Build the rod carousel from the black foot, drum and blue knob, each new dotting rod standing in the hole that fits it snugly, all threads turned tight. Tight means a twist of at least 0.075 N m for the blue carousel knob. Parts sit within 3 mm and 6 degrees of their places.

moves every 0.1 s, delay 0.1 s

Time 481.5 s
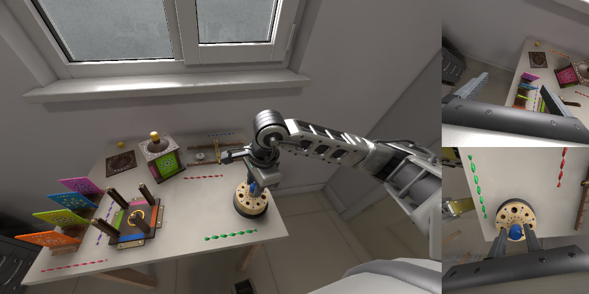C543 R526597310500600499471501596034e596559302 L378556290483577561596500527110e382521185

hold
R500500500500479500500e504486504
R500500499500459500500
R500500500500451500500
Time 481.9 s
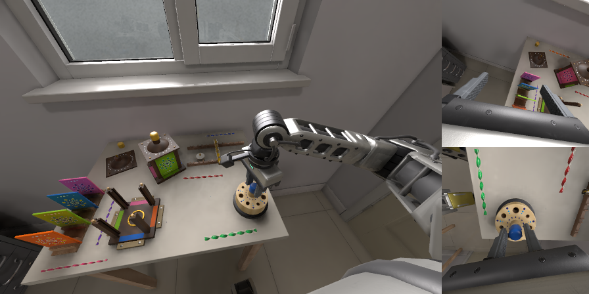C543 R526597310500600500445500583034e597556303 L378556290483577561596500527110e382521185

R500500499500451500500
R500500500500451500500
R500500500500451500500
R500500500500451500500
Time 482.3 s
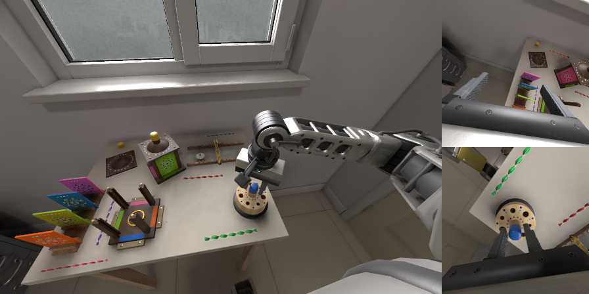C543 R526597310500600500403500526034e597554304 L378556290483577561596500527110e382521185

R500500500500450500500
R500500500500450500500
R500500501500451500500
R501500500500451500500
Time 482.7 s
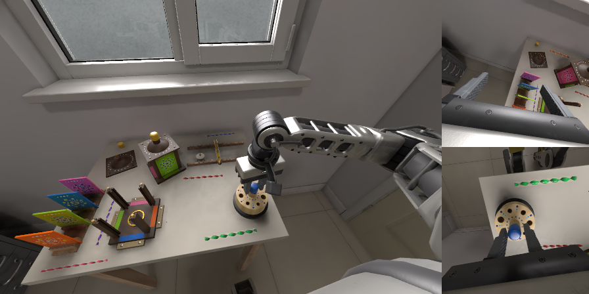C543 R526597310500600500411500455034e598552304 L378556290483577561596500527110e382521185

R500500500500451500500
R500500500500450500500
R500500500500454499500
R500500500500471499500
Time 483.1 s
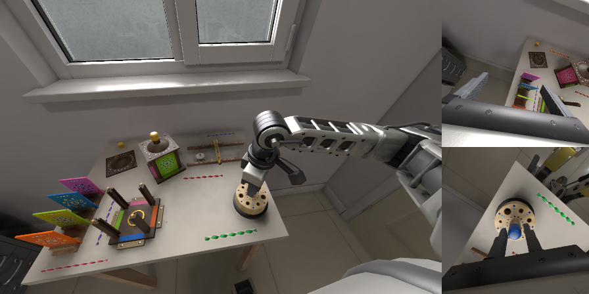C543 R526597310500600501467501406034e598550304 L378556290483577561596500527110e382521185

R500500500500489500500
R500500500
R500500500500500500488
hold
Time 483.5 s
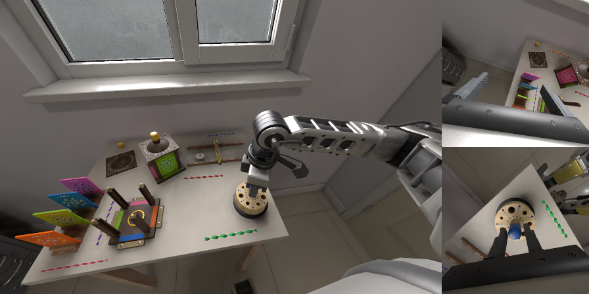C543 R526597310500600501471501404025e598550304 L378556290483577561596500527110e382521185

hold
R500500499500500500496
R500500499500504500500
R500500499500523500500
R500500499500544500500
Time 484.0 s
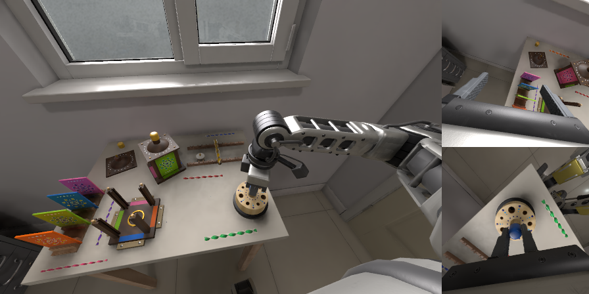C543 R526597310500600501465501406025e598550304 L378556290483577561596500527110e382521185

R500500499500555500500
R500500499500557500500
R499500499500557500500
R499500499500557500500
